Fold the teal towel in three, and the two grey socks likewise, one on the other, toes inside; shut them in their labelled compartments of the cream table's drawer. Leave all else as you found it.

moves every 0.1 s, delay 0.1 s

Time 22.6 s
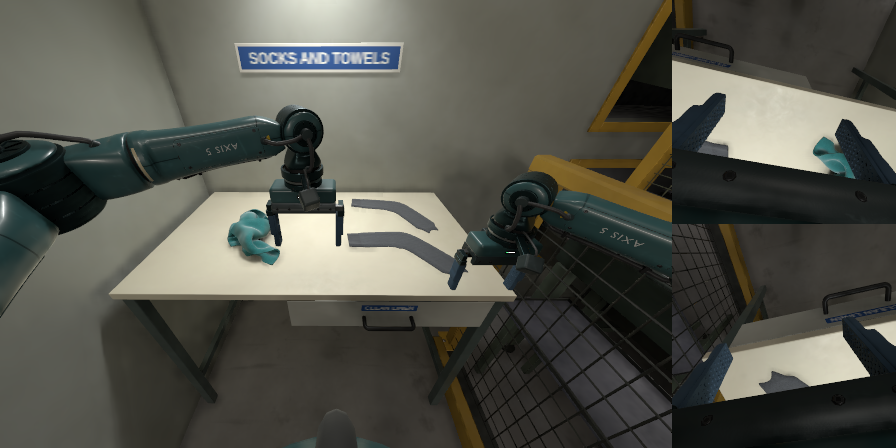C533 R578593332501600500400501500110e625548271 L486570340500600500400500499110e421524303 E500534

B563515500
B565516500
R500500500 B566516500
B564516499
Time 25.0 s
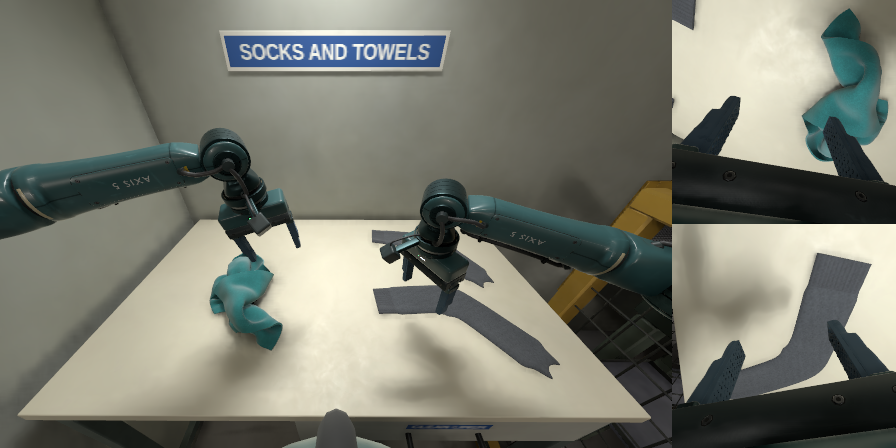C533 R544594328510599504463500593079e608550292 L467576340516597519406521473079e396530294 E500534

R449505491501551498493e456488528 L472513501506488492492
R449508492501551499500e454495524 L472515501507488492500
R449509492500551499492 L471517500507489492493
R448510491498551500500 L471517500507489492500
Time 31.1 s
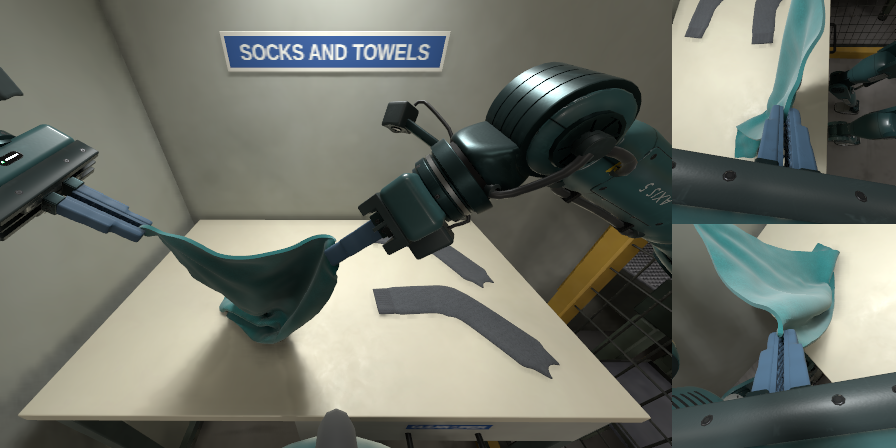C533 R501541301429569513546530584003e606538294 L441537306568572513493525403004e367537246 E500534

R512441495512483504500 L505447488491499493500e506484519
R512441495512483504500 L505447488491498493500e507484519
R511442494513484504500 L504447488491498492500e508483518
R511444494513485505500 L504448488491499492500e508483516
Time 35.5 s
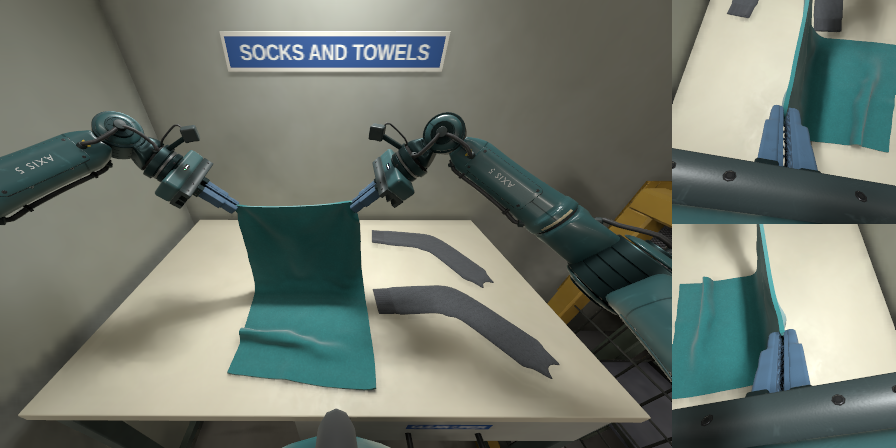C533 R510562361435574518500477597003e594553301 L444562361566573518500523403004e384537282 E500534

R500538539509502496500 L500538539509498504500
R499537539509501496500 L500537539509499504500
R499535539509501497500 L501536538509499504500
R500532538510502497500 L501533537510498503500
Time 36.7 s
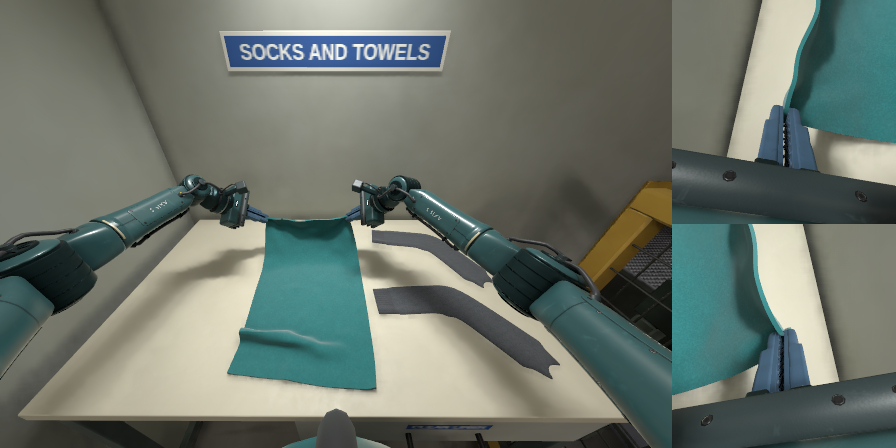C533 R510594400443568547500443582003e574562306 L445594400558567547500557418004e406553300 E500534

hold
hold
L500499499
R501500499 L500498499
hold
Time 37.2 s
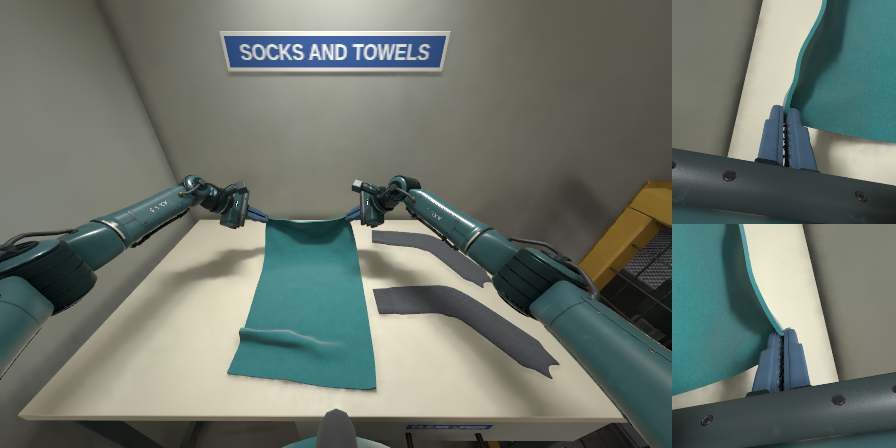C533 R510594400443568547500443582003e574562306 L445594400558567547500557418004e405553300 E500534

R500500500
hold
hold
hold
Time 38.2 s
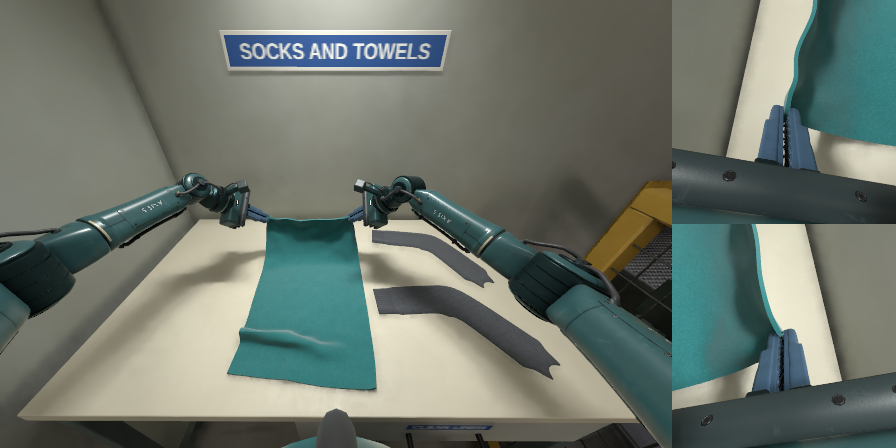C533 R513591394446569548501443582003e582563304 L447591395556568547499557418004e399551296 E500534

R510500451500505495500 L510500456500499504500e472486477
R505510450499504496500 L506510455500499504500
R501518450499503497500 L501518455499499504500
R499522453499502497500 L499522457499499503500
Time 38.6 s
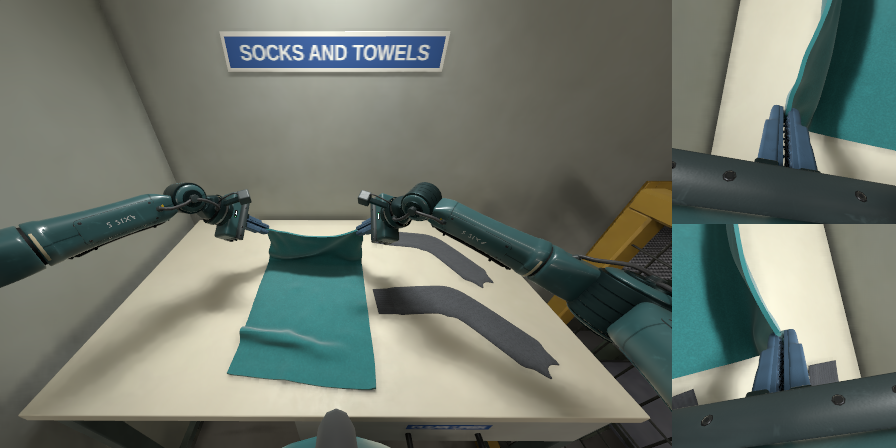C533 R517591375454572553503442582003e598564296 L451591377549572549497558419004e386546285 E500534

R498526457499502497500 L499525460500498502500
R498527461499501497500 L500526464500499502500
R499528467500501498500 L500527470
R499529473 L499529476499500501500
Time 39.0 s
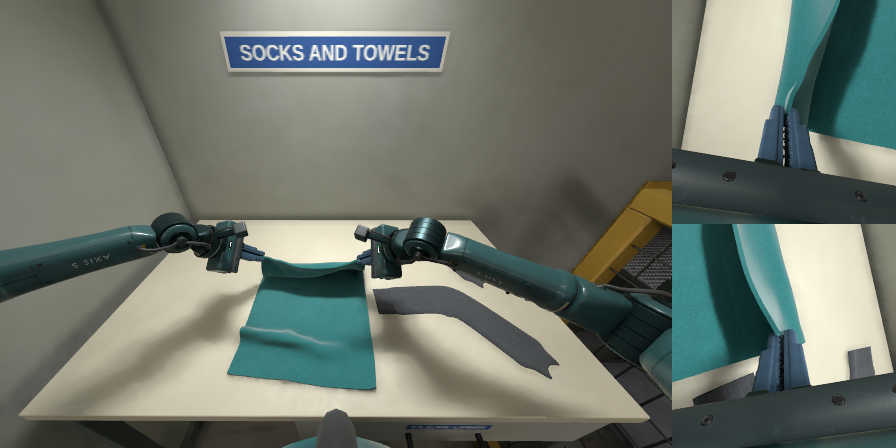C533 R517601356459574553503443582003e604569289 L451601360545574551497558419004e379547276 E500534

R499530478 L499529480
R499529481 L500529482
R499526482 L499527483e497505494
R499522485 L500523485
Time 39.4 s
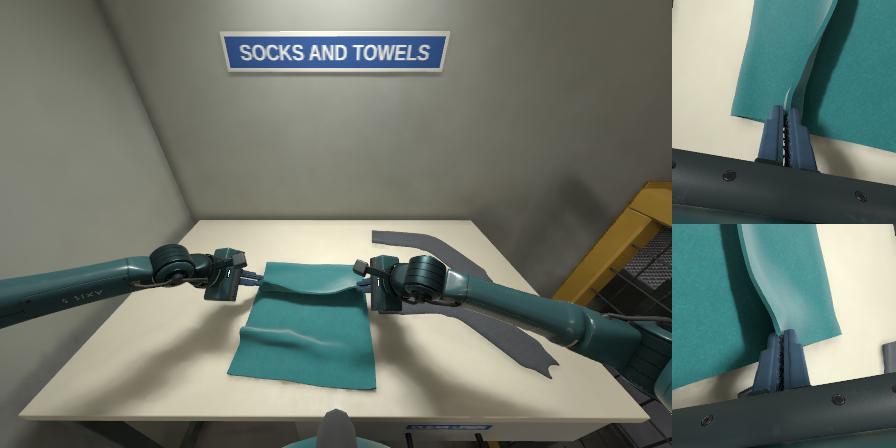C533 R516613346460574554503442582003e607575284 L450613351544574550496557418004e377551271 E500534

R500513491 L500513492
R500505497
hold
hold
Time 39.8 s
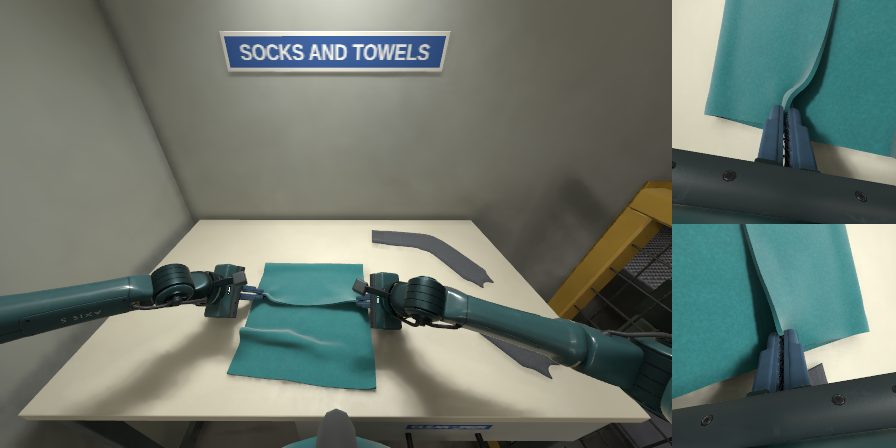C533 R516619342460574554503442582003e607578281 L450619347544574550496557418004e376552270 E500534

hold
hold
L499501500
hold
L499501500
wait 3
R500500500500500500527 L500500500500500500526
hold
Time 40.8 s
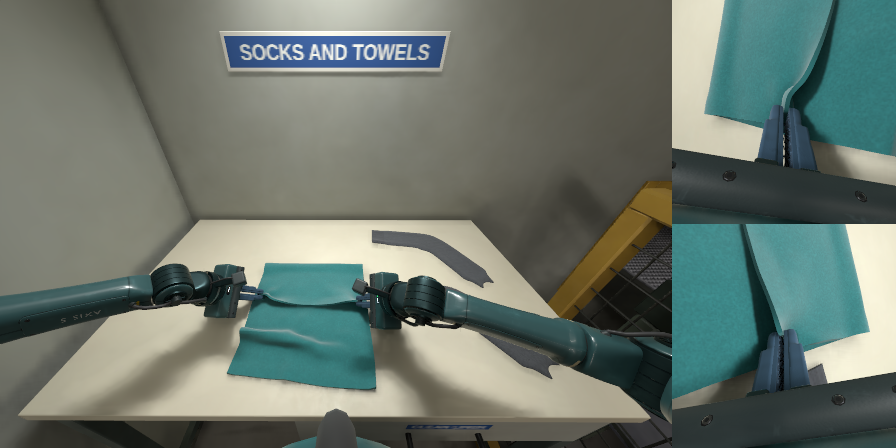C533 R516619342460574554503442582003e607578281 L450619347544574550496557418004e376552270 E500534

hold
hold
hold
hold
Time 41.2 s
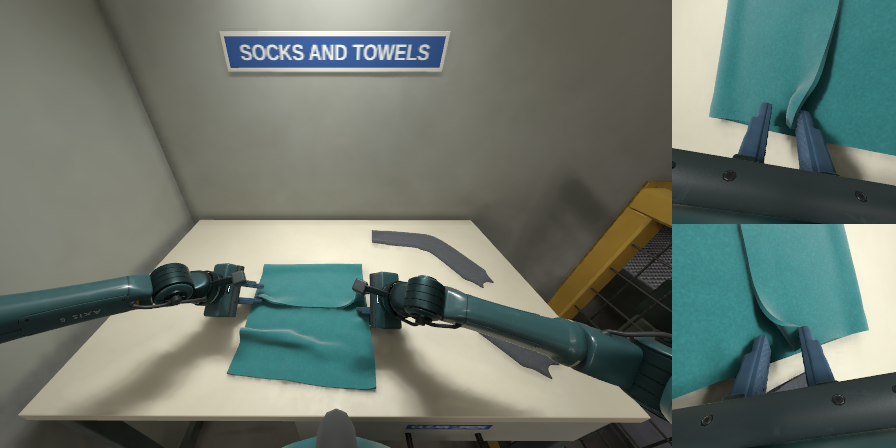C533 R516619342460574554503442582030e607578281 L450618348545574551496558419029e376552270 E500534

R503495495498500500504 L496497494498500500505
R508482487496500500500 L491485486496500500500
R511473476493499499503 L487475477493501502503
R512472465489497497500 L487471467490504504500
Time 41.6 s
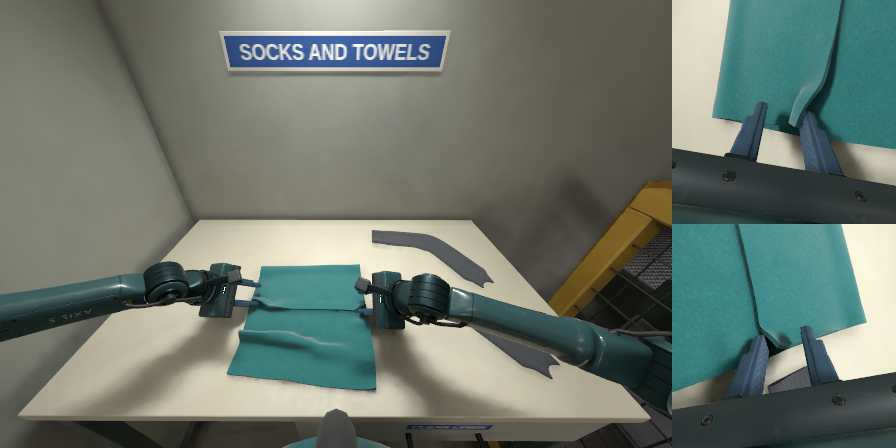C533 R518616339460575552503445583034e609576280 L448616345544575548497555417034e375550267 E500534

R510481457486495495500 L490480459487507506500
R507492453484492493500 L494492454485511509500
R504501449482490491500 L497501450483514511500
R504505444480489490500 L498505444481515513500
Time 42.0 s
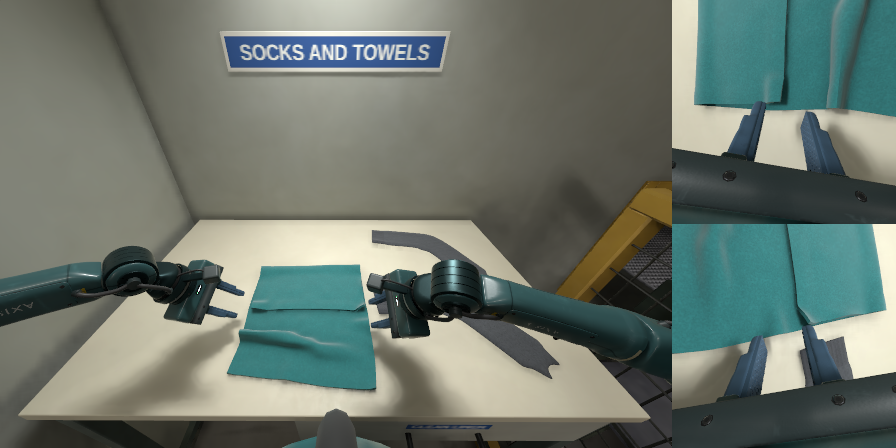C533 R522607323462586534494461592036e614569280 L444608329541586530484540410037e371545259 E500534

R503505446480489490500 L498505447482515512500
R503504454483491492500 L498504455485513510500e502496506
R502503469488493494500 L499502470489509507500
R501502485 L500501486
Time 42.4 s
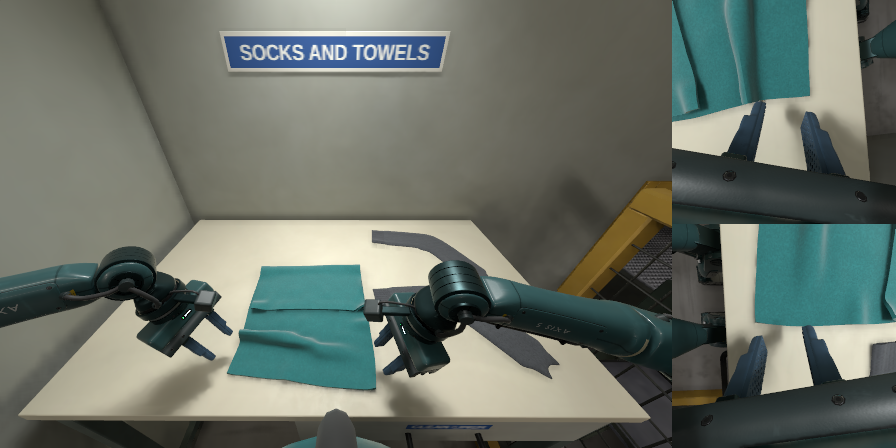C533 R523609301471596505477488597036e612568282 L443610307529596501461513409037e371544259 E500534

L500501496498501501500
hold
hold
hold
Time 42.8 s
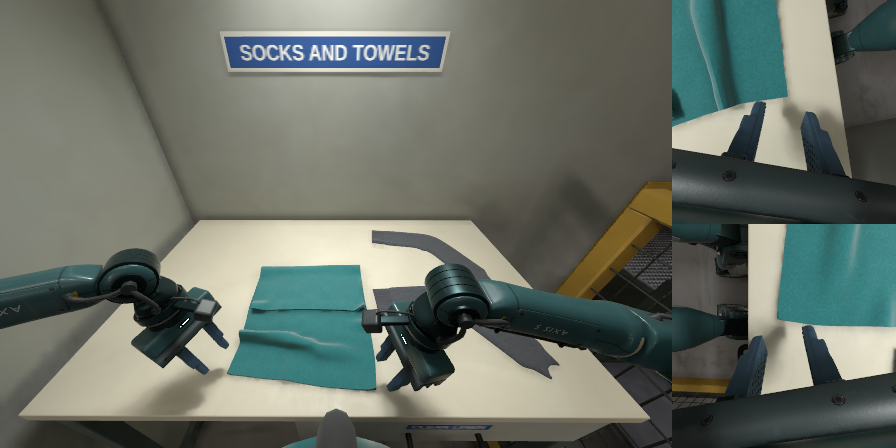C533 R524610297473596500474493596036e612568283 L443610303526596495458507410037e371543260 E500534

R494509500 L507510501
R488520500 L512520500
R486526500 L514525500
R488525500 L512525500
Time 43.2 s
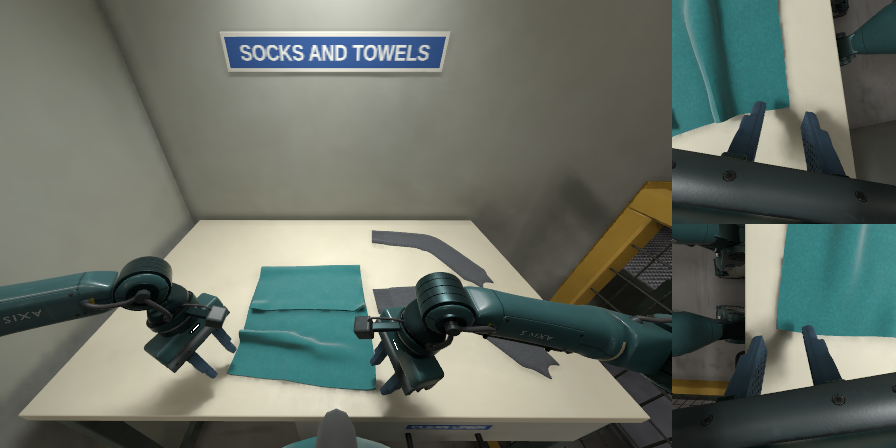C533 R520615297474596499474493596036e609571284 L446615303526596495458507410037e372545263 E500534

R493521499500501500500 L507522500
R497516500 L502516500
R500509500 L500509500
R500504500
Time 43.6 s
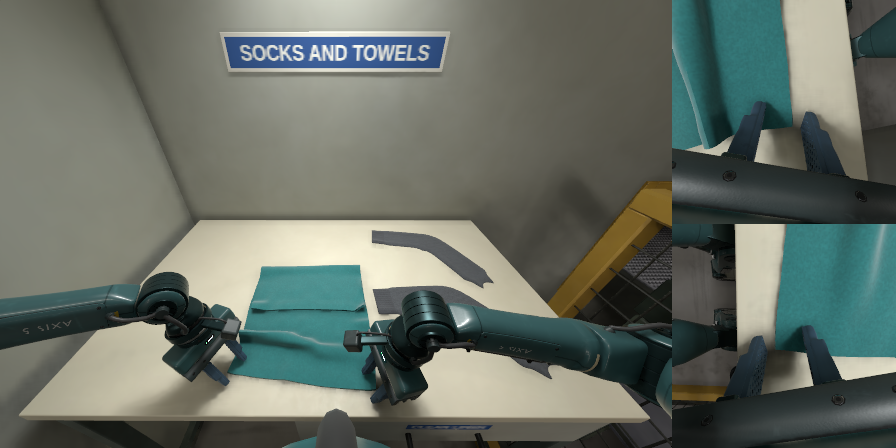C533 R518623297473596500474493596036e606576284 L449623304526596495458507410036e374548268 E500534

hold
hold
R500504502501500500491 L501505502501500499491
R499504505502500500482 L502505504502500499482
R499504507503500501500 L503505507503500498500
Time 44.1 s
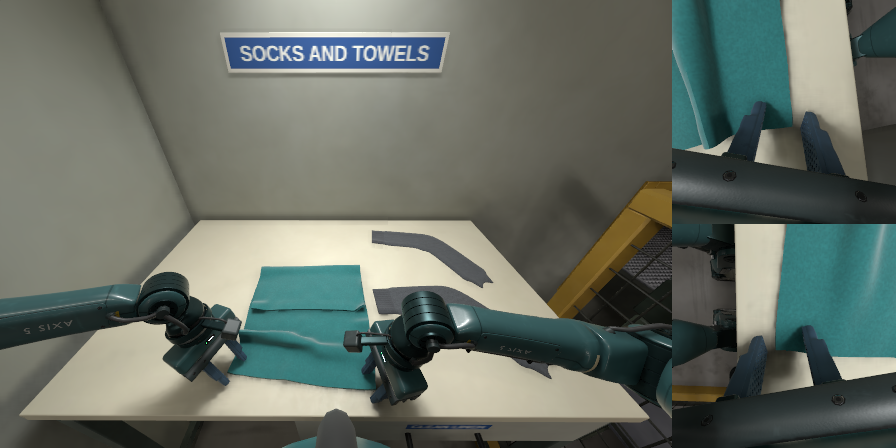C533 R518623298473596500474493596036e606576284 L449623304526596495458506410034e374548268 E500534

R498504509504500502482 L504505508504500497490
R498504508506500502500 L503505507506500497490
R499504506506500501494 L503505507507500497492
R499504507506500501495 L503504507506500497495
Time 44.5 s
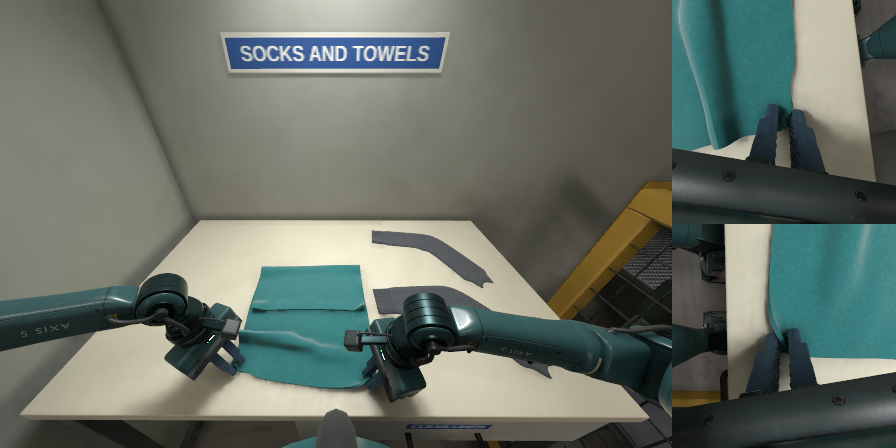C533 R517623300471596506474486596011e607576283 L450623306529596500458513410011e374548267 E500534

R499504506504500501500 L504504509505500497495
hold
hold
R501504503
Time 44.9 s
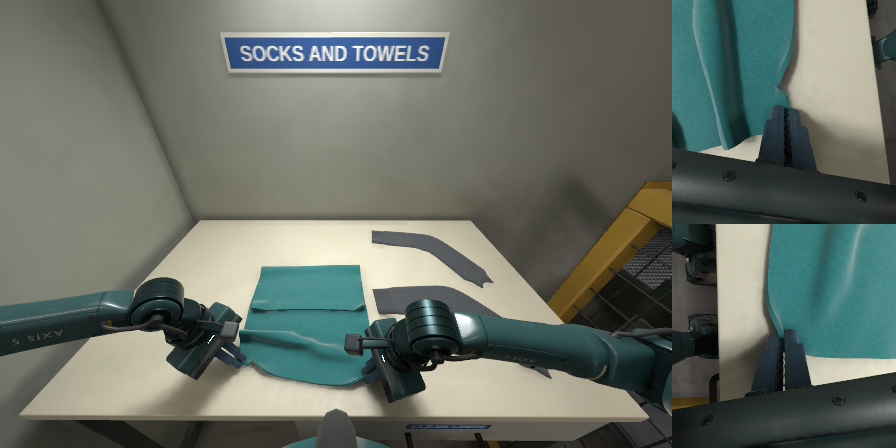C533 R516623301470595512474480594004e607576283 L451623308531595506458520411003e373549266 E500534

hold
hold
R501492501495499499500 L500493495495497501500
R501480498489497498500 L499481487489494502500
R501470495487496498500 L498471482486493503500e498486500
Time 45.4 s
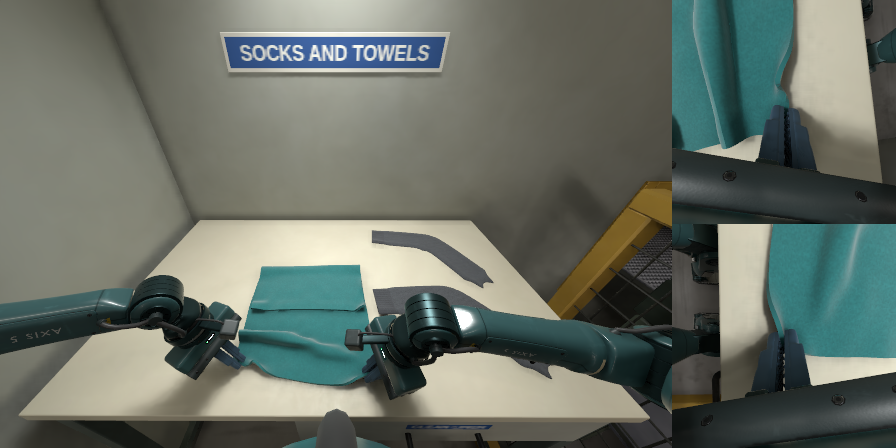C533 R517621301470595506473485595004e607575283 L451620306530595503461515409003e373548265 E500534

R501467493486496498500 L498468481486493503500
R501467493487496498500e494482515 L498468482487494503500
R501467493488497498500 L498468483488495502500
R501466492491499498500 L499466484490496501500
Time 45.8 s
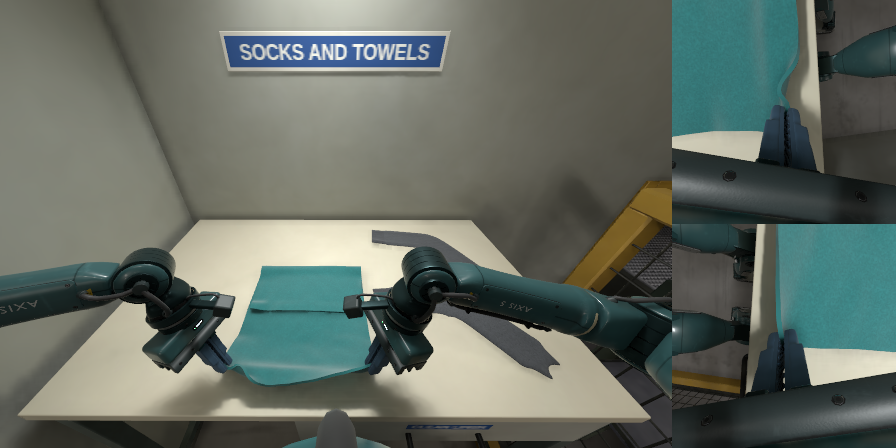C533 R517606298473595486468504594004e605569289 L450607298527595487469496405003e373543265 E500534

R501466490493500499500 L500466486493497501500
R501466489495501500500 L500466488495497501500
R501467489495502500500 L500466489496498501500
R500467488496502499500 L500466489496498500500
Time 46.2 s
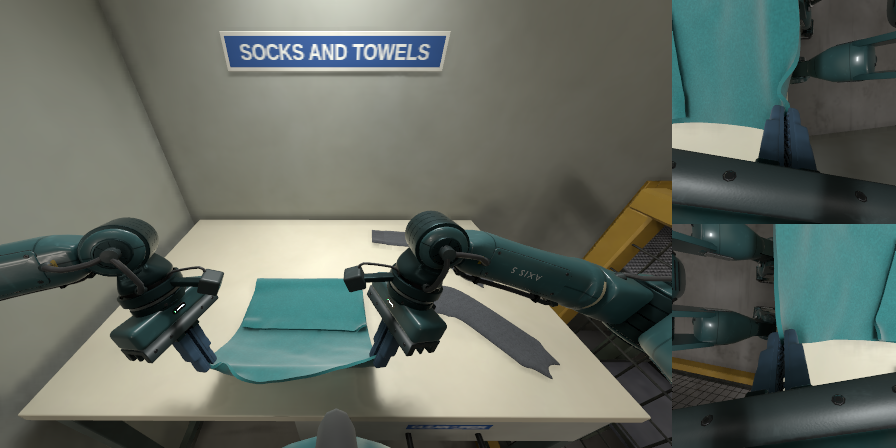C533 R518592294474594478468514594004e603562293 L450592292527594479474486404003e372539263 E500534

R500467489496501499500 L500467489496498500500
R500469490497501499500 L500470490496499500500
R501474492497501499500 L500475491497499501500
R500485495498501500500 L500485495
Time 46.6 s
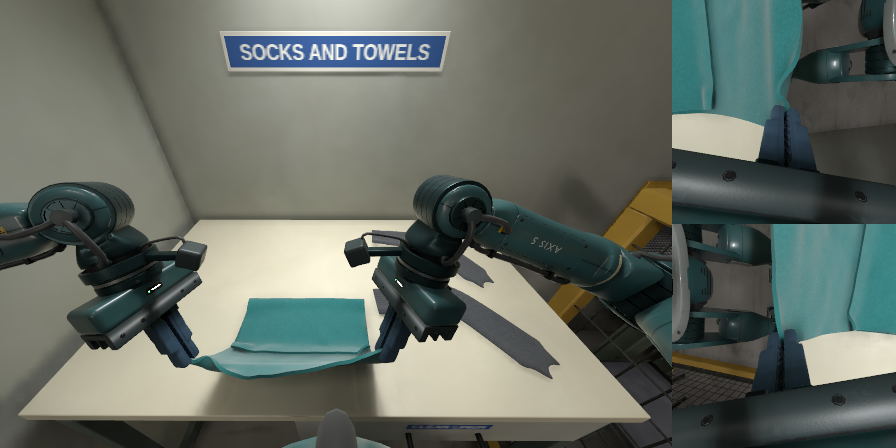C533 R518578290475593474471519594004e601556296 L450578288528593475476482405003e372536262 E500534

R500495498 L500495498499500500500
hold
hold
hold
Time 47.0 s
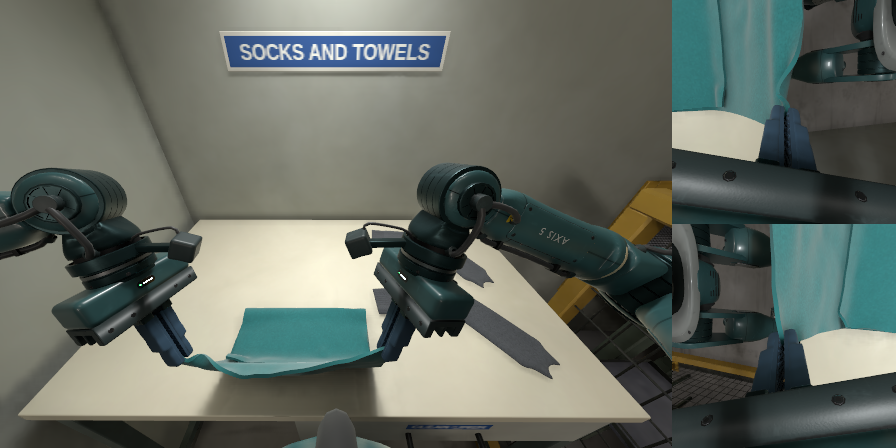C533 R518575289474593473471520594004e601554297 L450576287527593474477480405003e372535262 E500534

hold
R500501501
hold
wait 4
R500511510500503501500 L500510512500498499500
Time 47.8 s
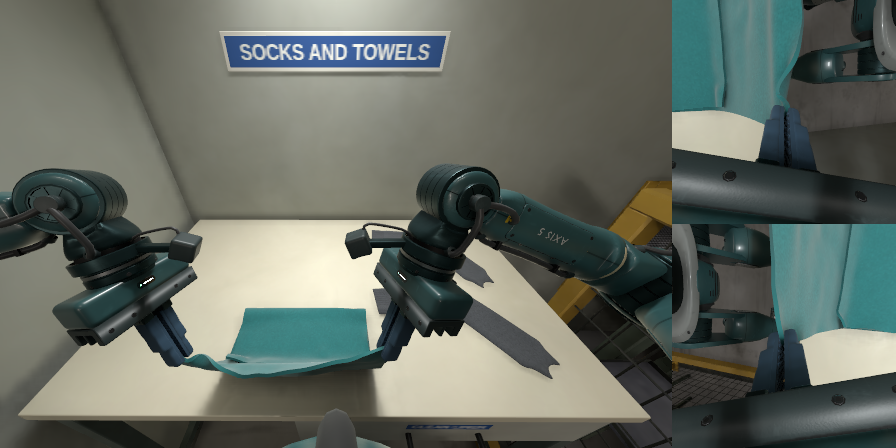C533 R518576289474593473471520594004e601554297 L450576287527593474477480405003e372535262 E500534

R500522521501506502500 L499521524501496497500e502504504
R501529531502508504500 L499529534502495496500e501506505
R501530537504508505500 L499531539504494496500e503507508
R500530542506508505500 L499531543506494496500e504507510
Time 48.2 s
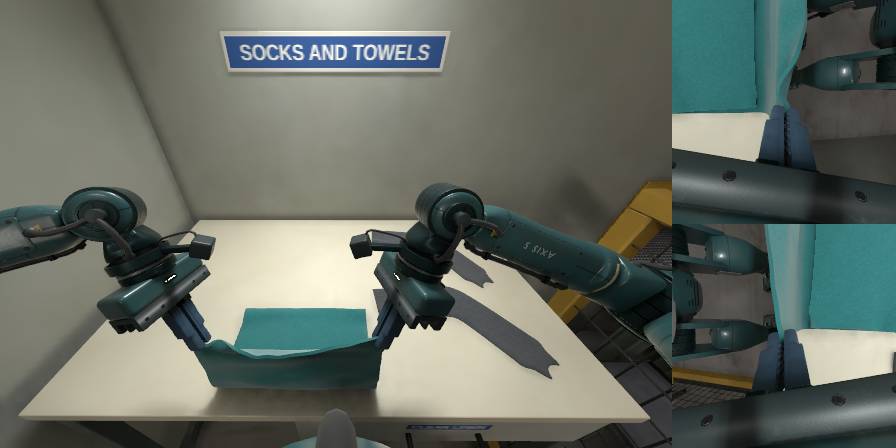C533 R518585298468592477479517596004e604559294 L450585297533592477481483403003e372537263 E500534

R499528545508507505500 L500528547508494496500
R500526545509507505500 L500526546509494496500
R500526543508506504500 L500527543509494496500
R500528537506506503500 L500529536507494497500
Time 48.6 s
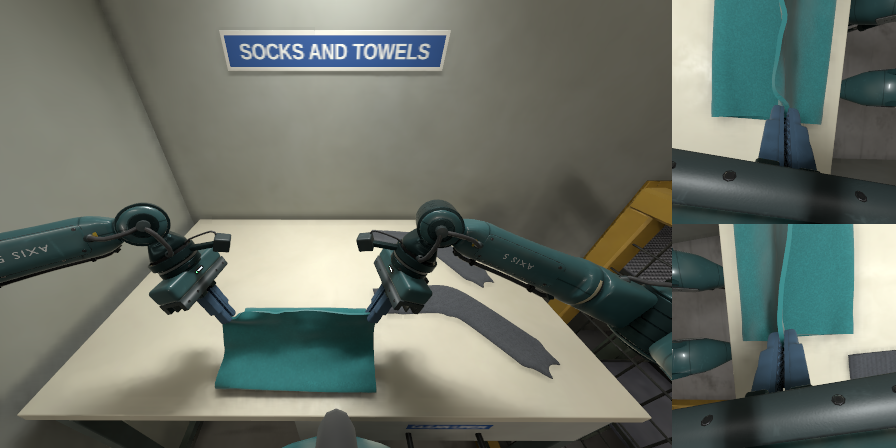C533 R518597317460591490488506599004e606564290 L449597316540591490489494401003e375540268 E500534

R499529530505505502500 L500530530505494498500
R499529523503505501500 L500530523503495499500
R499529519501505500500 L500529519501496500500
R500527516501504500500 L500527516501496500500
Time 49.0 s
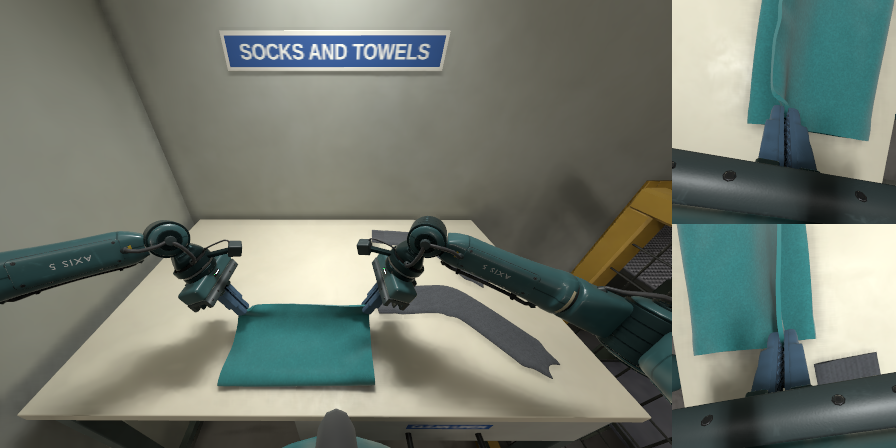C533 R518609329458591497495501600004e604569290 L449610328542591498497500400003e377545273 E500534

R500524513501503500500 L500523514501496500500
R500514508500502500500 L500514508
R500505503500501500500
hold
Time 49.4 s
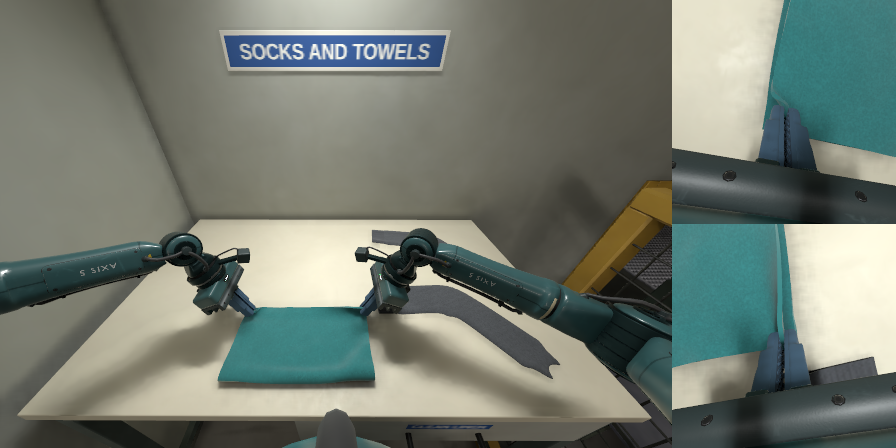C533 R518618333458591499498501600004e602573289 L449617333542591500500500400003e380548277 E500534

hold
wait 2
R500500500500500500526 L500500500500500500527
hold
hold
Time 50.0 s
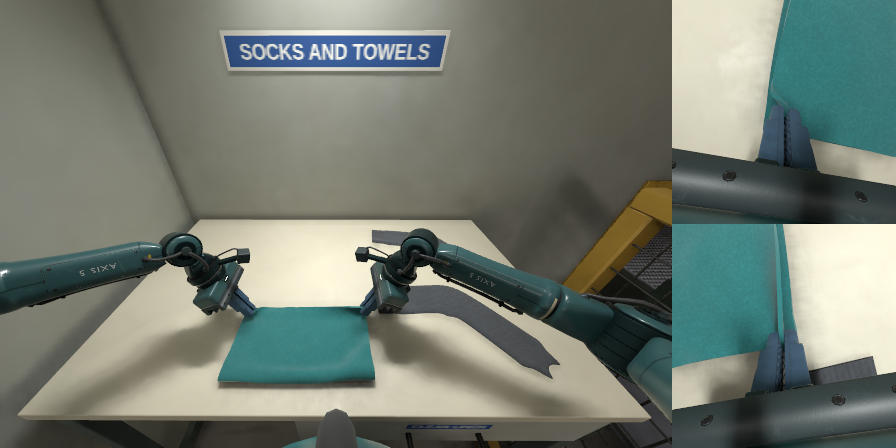C533 R518617334458591499499500600008e602573289 L449617333542591501501500400007e380548277 E500534

hold
hold
hold
R504492499501500500505 L495492500501500500505
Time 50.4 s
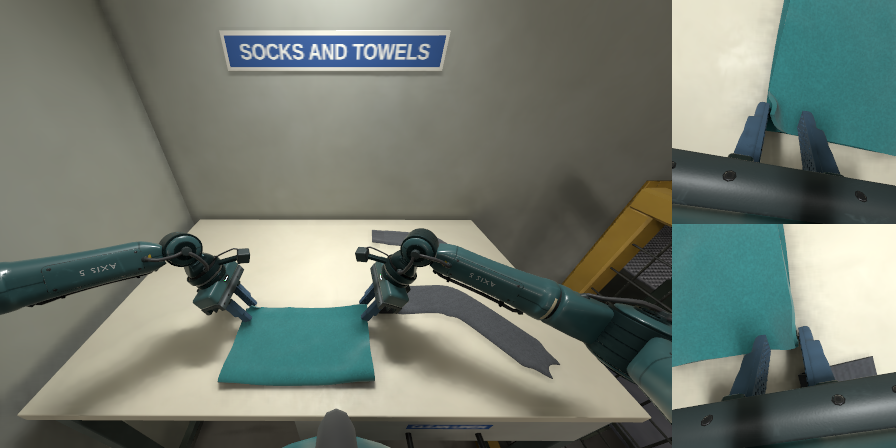C533 R518617334458591499499500600030e602573289 L449617333542591501501500400030e380548277 E500534

R512477499502500500500 L487478500502500500500
R519467503504498499509 L481468504504502501505e490485486
R521466510506495496500 L480466512506505504500
R516475521508490491500 L484475524508510509500
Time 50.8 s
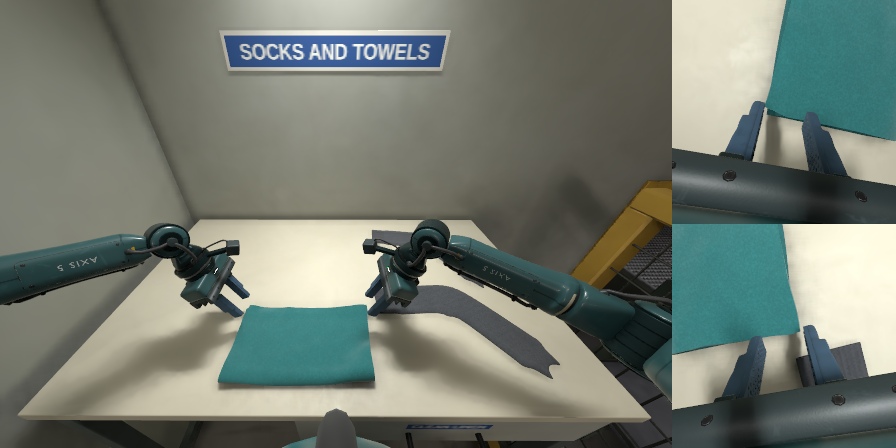C533 R522610334458591502498497600040e606569288 L444610333542591503500504400040e377545273 E500534

R507489532509485487500 L491489536509516513500
R502499541510481484500 L496499547511520516500
R501503547512478482500 L498503554512522519500
R501503550513476481503 L498502558513524521500e537493539
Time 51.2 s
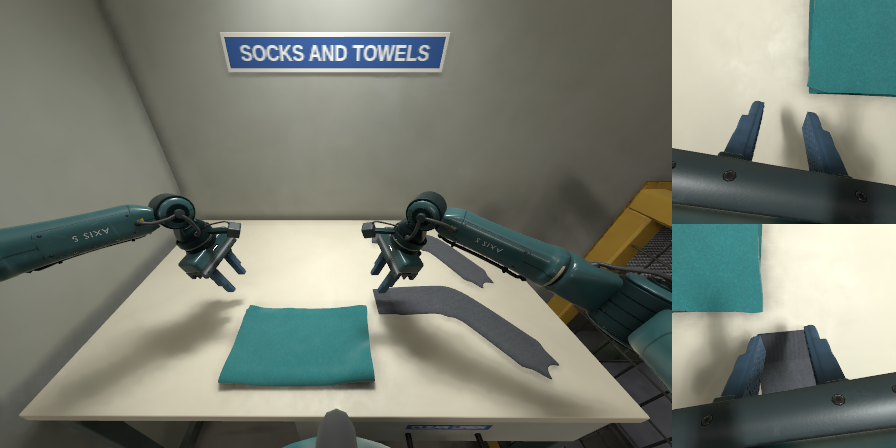C533 R526604346473596507476486596040e600562296 L440604347527596508477515404040e383542281 E500534

R500502551513476480500 L498502559514524521500e538494535
R500502552513476480500 L498502559514524520497e538496530
R499501552514476480500 L499501560514524521497
R499501553514476480500 L500500561514525521500
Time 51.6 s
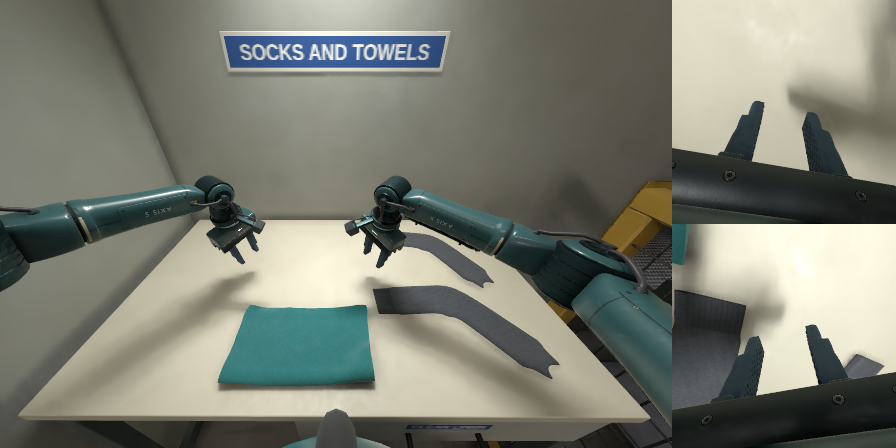C533 R527604367496598519440483578043e583555305 L439604372503598521441519422037e399540297 E500534

R499501553514476481500 L500501560514525521500
R499500549512478482500 L499501555513522519500
R499500540510482485500 L500500546511518515500
R498499527508488490500 L501499531508513511500
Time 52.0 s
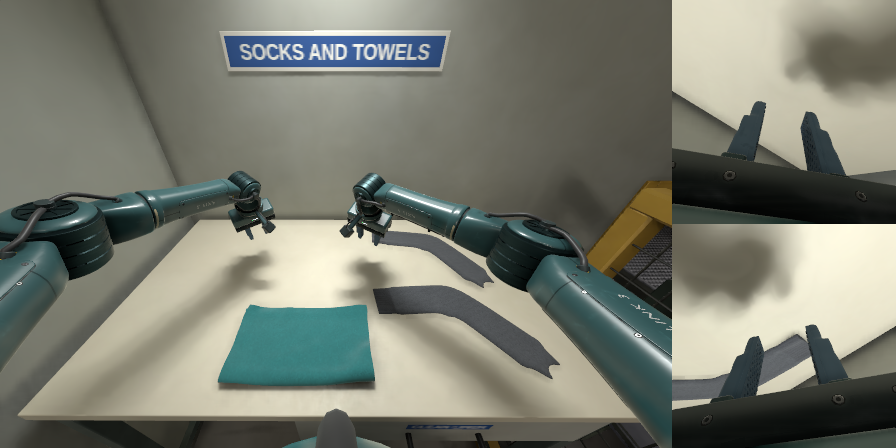C533 R526604389513592537414492550043e567551310 L438604396486590540414509450037e417542306 E500534

R499500513 L501500514
R500501504502498499500 L500500504
R500501500 L499501501501500500500
L500501500
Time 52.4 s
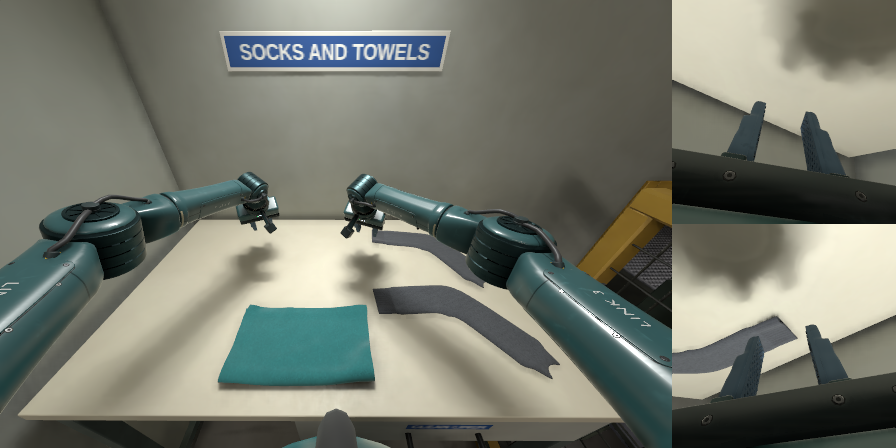C533 R526604396517587545408497540043e561550310 L438604404482586548408503460037e424544308 E500534

hold
hold
B500500497
B500501487
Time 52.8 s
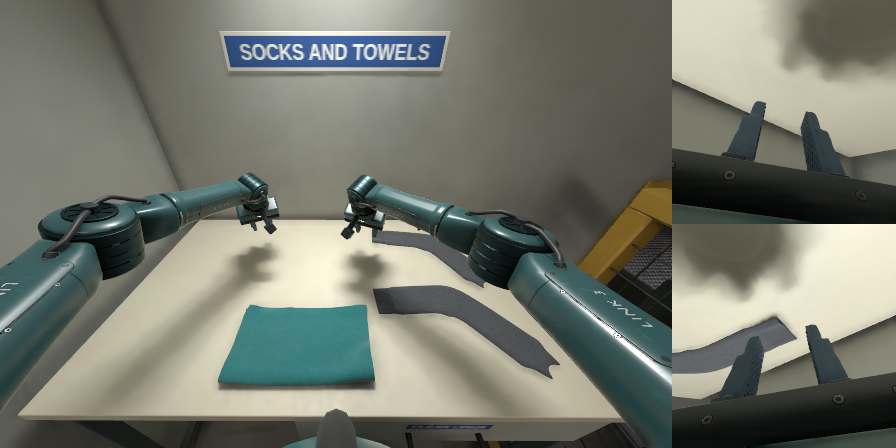C533 R526604396517587546408497540043e562551310 L438604404482586549408504461037e423544308 E500534

B501502472
B502503457
B502504445
B503505436
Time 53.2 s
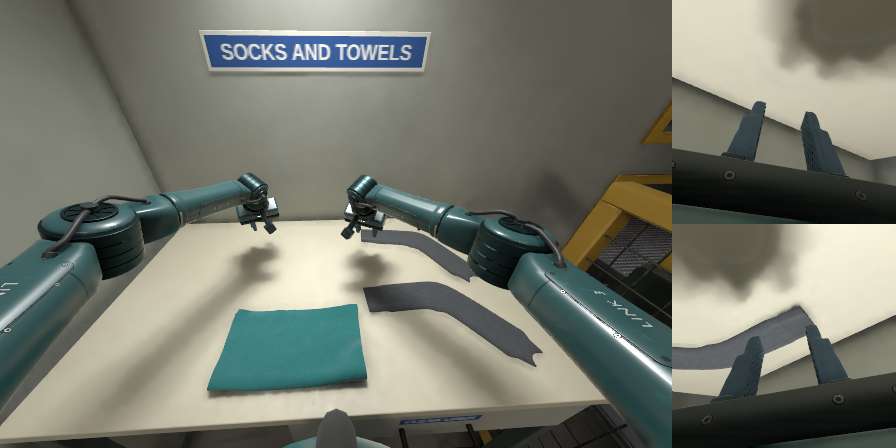C533 R526604396517587546408497540043e562551310 L439604404483586549408504461037e423544308 E500534

B503506429
B504506426
B504506426
B504506429
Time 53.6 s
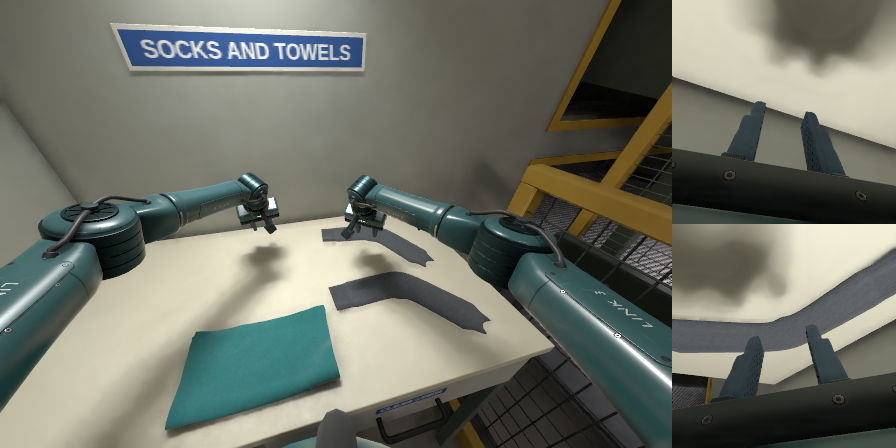C533 R526604396517587546408497540043e562551310 L439604404482586549408504460037e423544308 E500534

B503505435
B502504444
B502504456
B501503469
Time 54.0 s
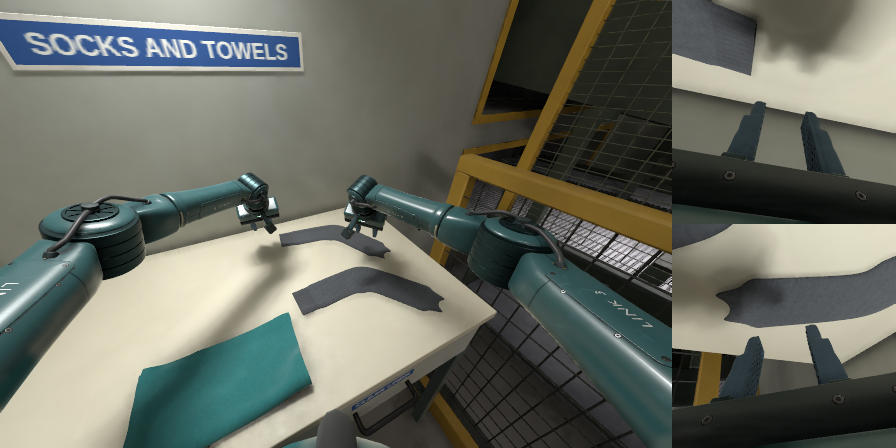C533 R526604396517587546408497540043e562551310 L438604404482586548408503460037e423544308 E500534

B501501484
hold
hold
hold
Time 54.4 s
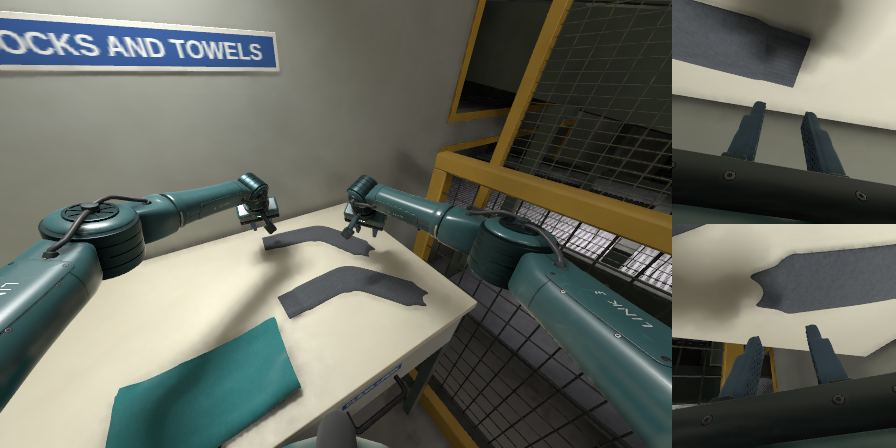C533 R526604396517587546408497540043e562551310 L438604404482586549408503460037e423544308 E500534

hold
hold
E503502
E519511
E543523
